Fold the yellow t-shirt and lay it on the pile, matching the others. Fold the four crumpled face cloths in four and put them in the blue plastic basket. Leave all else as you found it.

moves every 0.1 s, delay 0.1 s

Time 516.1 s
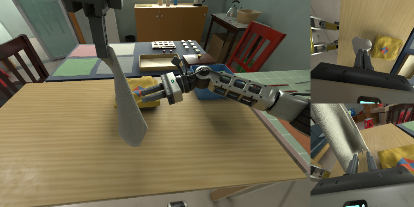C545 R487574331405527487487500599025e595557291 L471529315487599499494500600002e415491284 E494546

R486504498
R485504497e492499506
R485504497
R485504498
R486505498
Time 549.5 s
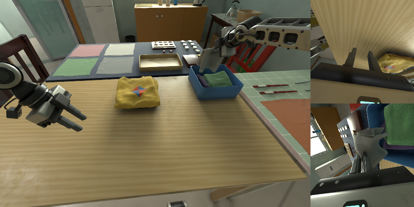C545 R576567408495565576504576436008e595519297 L437588312542591503493500600034e372528252 E494546

hold
hold
hold
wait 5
R500499504502500501500
R500499507
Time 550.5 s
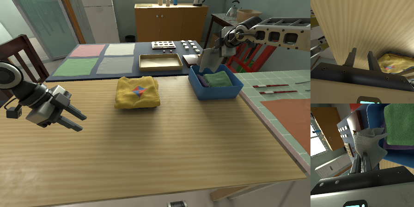C545 R576566408495564576504576436008e595519297 L437588312542591503493500600034e372528252 E494546

R499500509502500500500
R499500511503500500500
R498500512503500500500
R499500511503500500500
R499499510
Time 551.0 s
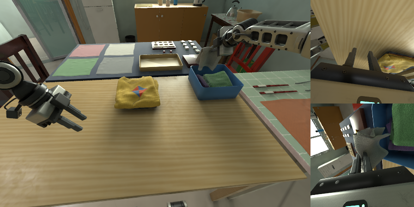C545 R576566414495561579504579439008e591522300 L437588312542591503493500600034e372528252 E494546

R500500507
R500501505
R500504503
R500507502
R499508502
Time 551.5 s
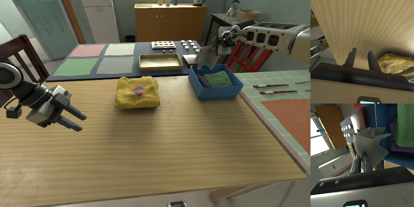C545 R576568417495561579504580440008e588524302 L437588312542591503493500600034e372528252 E494546

R500509501
R500510501
R501509501
R500506501
hold
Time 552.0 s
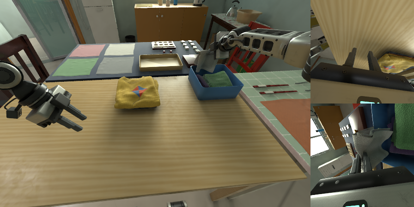C545 R576573417495560579504580440008e587527303 L437588312542591503493500600034e372528252 E494546

R500501500
hold
hold
hold
hold
